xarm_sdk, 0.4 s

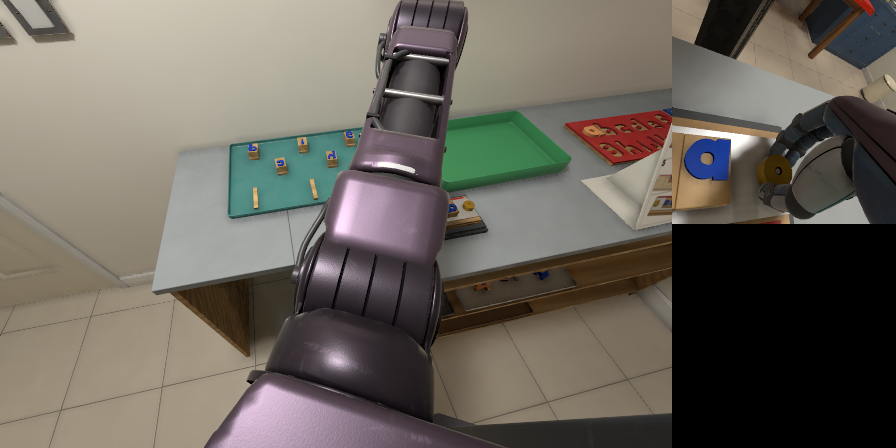R 68 -518 54, -1 -4 -100, 12 99 -4, 20, tips 12 23 104, 20 56 105, 5 57 105, -8 33 52, -18 33 46. Base. Head -74 53. Camera 69 -76 593, 16 -58 -80, -96 -27 0
arm.set_servo_cartesian([68.1, -517.6, 53.5, -177.7, -0.3, 173.1])
arm.set_gripper_position(216)
arm.move_thumb(12.1, 23.2, 104.1)
arm.move_index(20.3, 55.9, 104.6)
arm.move_middle(4.9, 56.6, 104.7)
arm.move_ring(-8.2, 33.3, 51.6)
arm.move_little(-17.8, 33.0, 46.5)
base.move(0.0, 0.0, 0.0)
head.move(-74.5, 52.8)

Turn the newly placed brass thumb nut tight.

arm.set_servo_cartesian([67.8, -517.3, 54.0, -177.6, 0.0, 117.4])
arm.set_gripper_position(58)
arm.move_thumb(14.9, 40.3, 99.1)
arm.move_index(19.2, 48.2, 103.0)
arm.move_middle(4.8, 49.4, 102.5)
arm.move_ring(-8.1, 34.2, 48.5)
arm.move_little(-17.9, 34.3, 43.4)
base.move(0.0, 0.1, 0.0)
